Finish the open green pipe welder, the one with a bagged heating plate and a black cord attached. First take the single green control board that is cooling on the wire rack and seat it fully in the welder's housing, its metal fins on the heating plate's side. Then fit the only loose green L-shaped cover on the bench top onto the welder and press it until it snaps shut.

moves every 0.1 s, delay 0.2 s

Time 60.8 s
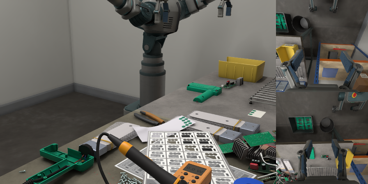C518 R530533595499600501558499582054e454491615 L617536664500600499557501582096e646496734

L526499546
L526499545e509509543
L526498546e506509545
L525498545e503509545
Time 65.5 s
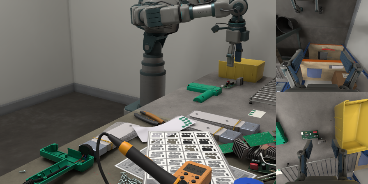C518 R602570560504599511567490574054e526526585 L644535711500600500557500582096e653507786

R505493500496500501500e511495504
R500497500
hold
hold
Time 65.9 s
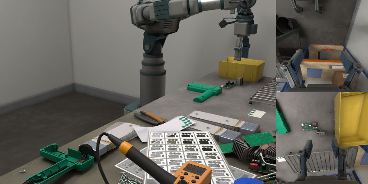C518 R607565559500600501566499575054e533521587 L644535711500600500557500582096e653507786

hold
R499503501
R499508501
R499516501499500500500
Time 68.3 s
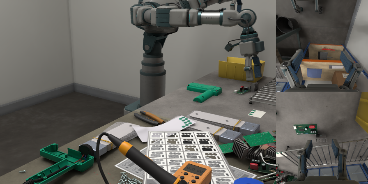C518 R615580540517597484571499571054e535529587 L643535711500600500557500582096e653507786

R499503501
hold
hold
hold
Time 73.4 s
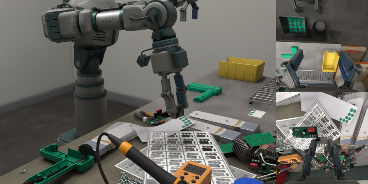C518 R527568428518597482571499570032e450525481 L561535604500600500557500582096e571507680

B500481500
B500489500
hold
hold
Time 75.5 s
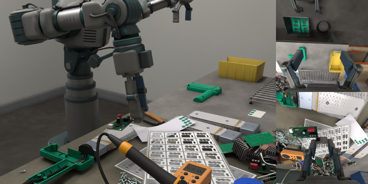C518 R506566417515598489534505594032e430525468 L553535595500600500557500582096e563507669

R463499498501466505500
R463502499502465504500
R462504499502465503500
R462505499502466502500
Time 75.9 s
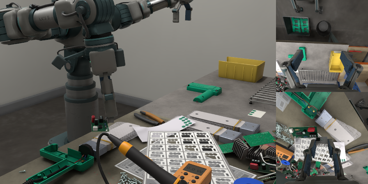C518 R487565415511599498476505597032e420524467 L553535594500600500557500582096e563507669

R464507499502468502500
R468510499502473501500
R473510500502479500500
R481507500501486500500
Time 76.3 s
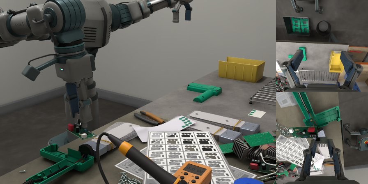C518 R471568414507600506430500572032e411527467 L553535594500600500557500582096e563507669

R489504501500492500500
R495500501500496500500
Re504497500
hold
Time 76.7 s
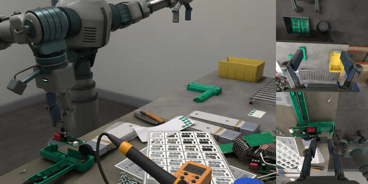C518 R462572414505599510416499555032e405529467 L553535594500600500557500582096e563507669

R500498502
hold
R499502506
R498506511
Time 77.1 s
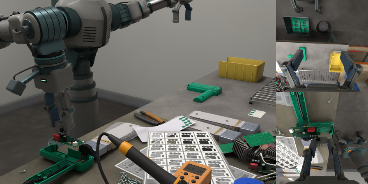C518 R462573414505599510415499553032e405528467 L553535594500600500557500582096e563507669

R498511513
R498514512500500500500
R498514507
R499512503
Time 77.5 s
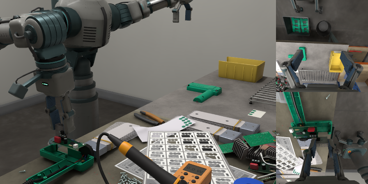C518 R461576417505599510415499553032e401530468 L553535594500600500557500582096e563507669

R500510501
R500508501
R499507501
R499505501
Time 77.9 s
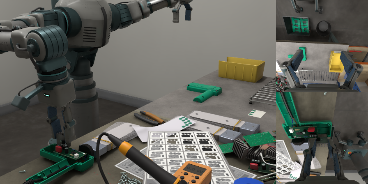C518 R461583418504599510415498553032e400532468 L553535594500600500557500582096e563507669

R499502501
hold
hold
R500498501
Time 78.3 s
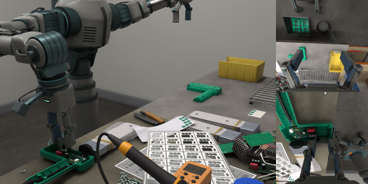C518 R461586418505599510415499553032e399533468 L553535595500600500557500582096e563507669

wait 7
R500498501500500500518
hold
hold
hold
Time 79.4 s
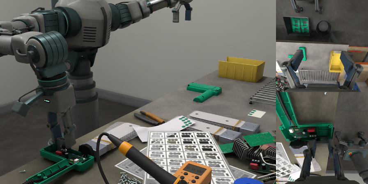C518 R461585418504599510415498553032e400533468 L553535594500600500557500582096e563507669

R499497502
R500492502
R501485503500501500500
R506475508500503500500
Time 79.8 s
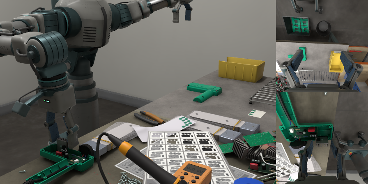C518 R461585418504599510415498553050e400533468 L553535594500600500557500582096e563507669

R512468515499505500500
R522472526499509501500
R530481535499513501500
R534487539500515500500
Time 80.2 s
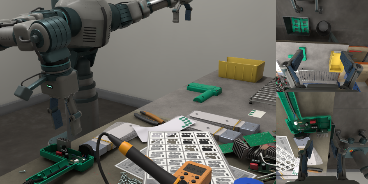C518 R464576421505599509417499556050e400530468 L553535594500600500557500582096e563507669

R535490540500516500500e514495498
R535493541500516500500
R535494541500516499500
R535496541500516499500
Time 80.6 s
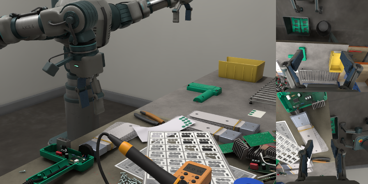C518 R478570437505600506432499573050e403529467 L553535594500600500557500582096e563507669

R536496541500516499500
R536496541500516499500e528494499
R535497540500516499500
R534497540500516499500
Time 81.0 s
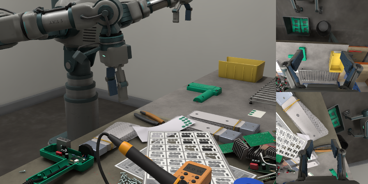C518 R491569453507600503449501586050e412528467 L553535594500600500557500582096e563507669

R535498540501516499500
R535498540501516499500
R534499541500516499500e538495506
R534499541500516498500e538494508
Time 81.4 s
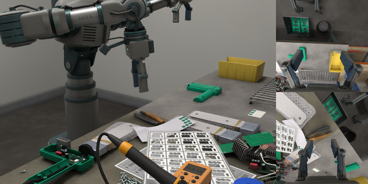C518 R509568472508600500475502597050e425526467 L553535594500600500557500582096e563506669

R535500540500516498500e541497511
R534501539500516498500e543498514
R534502540501516498500e541498516
R534502540501516498500
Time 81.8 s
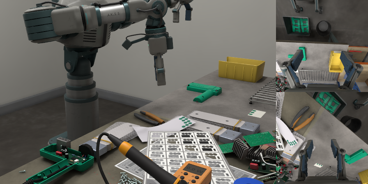C518 R523569487510600497497503600050e443523471 L553535595500600500557500582096e563507669

R534503539500515498500
R533505539500515498500
R533506538500515497500
R533509538500514497500
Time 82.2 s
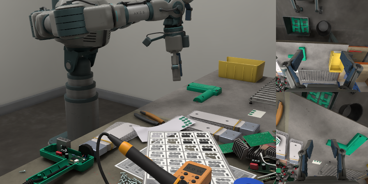C518 R540570507510599494524503597050e461522479 L553535595500600500557500582096e563507669

R532513537501513497500e536506531
R530517535501512498500e534507533
R527518531500511498500
R522516526500509498500
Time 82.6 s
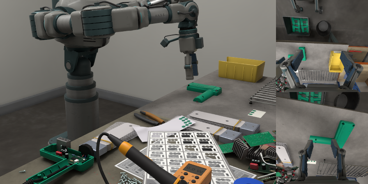C518 R555575524512599492545502589050e477524492 L553535595500600500557500582096e563507669

R516513520500506498500
R510508512500504498500
R505504506
R501501502
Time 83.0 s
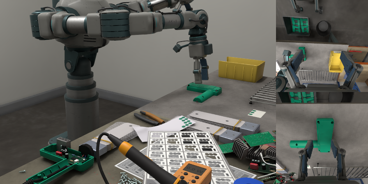C518 R566583536512599489557502582050e488528505 L553535595500600500557500582096e563507669

R499500500500500499500
hold
hold
R499498500
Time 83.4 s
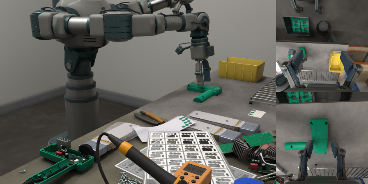C518 R568584538513599489558501581050e489529507 L553535595500600500557500582096e563507669

R499498500500500500518
R498499498501500500500
R498501496501501499500
R498506495
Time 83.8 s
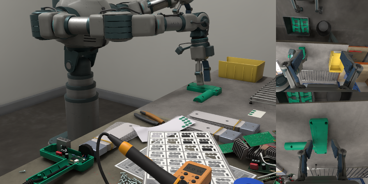C518 R568584538513599489558501581058e489529507 L553535595500600500557500582096e563507669

R498510497
R498510498
R498507499
R498503500
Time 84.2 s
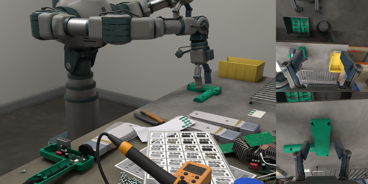C518 R568587536514598490559500581068e488531505 L553535595500600500557500582096e563507669

hold
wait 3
R498498499
R498498498
hold
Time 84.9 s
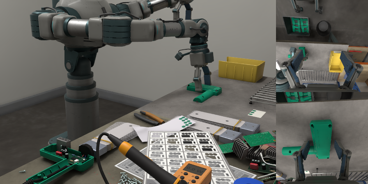C518 R567590536514598490559500581068e488532505 L553535595500600500557500582096e563507669

hold
R499498500500500500460
R498498500500500500460
R498499500500500500460
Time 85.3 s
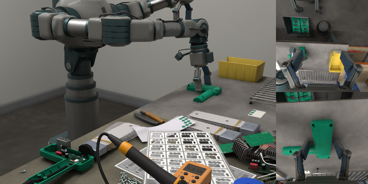C518 R567590536514598490559500581068e488532505 L553535595500600500557500582096e563507669

R498499500500500500460
R499499500500500500490
R499499500501500500490
R499499500500500500490
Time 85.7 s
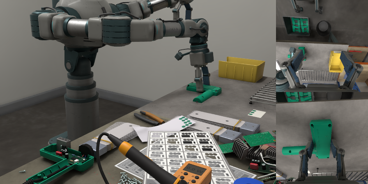C518 R567589536514599490559500581047e488532505 L553535595500600500557500582096e563507669

R498496500
R498490500
R497478498e499488500
R495467495e497482498
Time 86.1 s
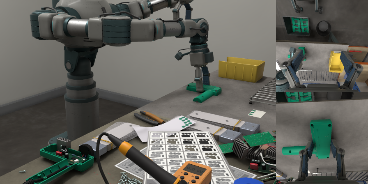C518 R567589536514599490559500581047e488532505 L553535595500600500557500582096e563507669

R493465492e494483495
R491470490
R491478490
R493485493
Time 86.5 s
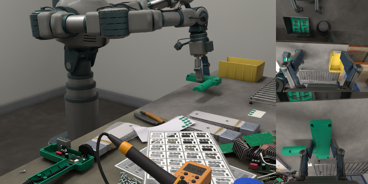C518 R566579534514598490559500581047e486525503 L553535595500600500557500582096e563507669

R496491496500500500500
hold
hold
R498499500
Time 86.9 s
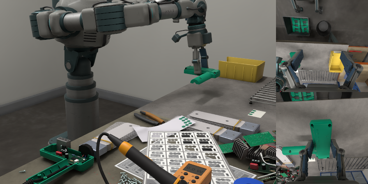C518 R563571531514599490559500581047e484522500 L553535595500600500557500582096e563507669

R494498495
R489498488
R481498478
R473499469500499500500
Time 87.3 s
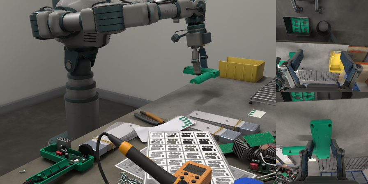C518 R562571529514598490559500581047e483522499 L553535595500600500557500582096e563507669

R467498462e470500471
R464497459500499501500e465498471
R463496458
R463496458499500501500
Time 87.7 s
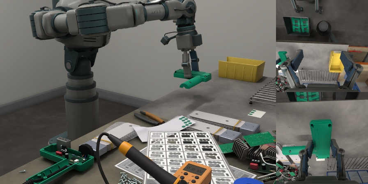C518 R552571517515598490558500581047e472522488 L553535595500600500557500582096e563507669

R464496458499500501500
R464496458499499502500e463501482
R463497458e461501484
R463497458499499501500e460502486
